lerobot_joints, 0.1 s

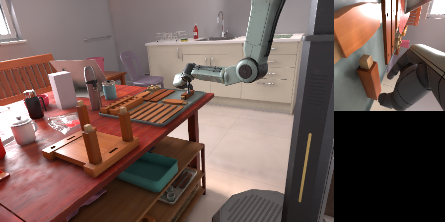R joints 5 3 86 -46 -40 -13, 631 -189 67, 15 -81 -57, 98 18 0, 23, tips 20 27 149, 20 86 150, 8 52 89, -14 48 79. Torso joints 686. Base. Camera -254 902 469, 66 -66 -36, -73 -68 -9
{"j1.pos": 5.4, "j2.pos": 3.0, "j3.pos": 86.3, "j4.pos": -45.9, "j5.pos": -40.2, "j6.pos": -13.4, "grip.pos": 20, "thumb_x.pos": 19.7, "thumb_y.pos": 27.0, "thumb_z.pos": 149.0, "index_x.pos": 20.0, "index_y.pos": 85.7, "index_z.pos": 150.4, "middle_x.pos": 8.3, "middle_y.pos": 51.9, "middle_z.pos": 89.0, "ring_x.pos": -13.5, "ring_y.pos": 48.5, "ring_z.pos": 79.5, "t1.pos": 685.6, "forward.pos": 0.0, "left.pos": 0.0, "turn_left.pos": 0.0}

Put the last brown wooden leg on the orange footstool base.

{"j1.pos": 5.5, "j2.pos": 3.0, "j3.pos": 84.9, "j4.pos": -47.0, "j5.pos": -39.1, "j6.pos": -12.0, "grip.pos": 20, "thumb_x.pos": 19.8, "thumb_y.pos": 27.0, "thumb_z.pos": 149.0, "index_x.pos": 19.9, "index_y.pos": 85.6, "index_z.pos": 150.4, "middle_x.pos": 8.2, "middle_y.pos": 52.1, "middle_z.pos": 88.5, "ring_x.pos": -13.5, "ring_y.pos": 48.5, "ring_z.pos": 79.6, "t1.pos": 685.5, "forward.pos": 0.0, "left.pos": 0.0, "turn_left.pos": 0.0}
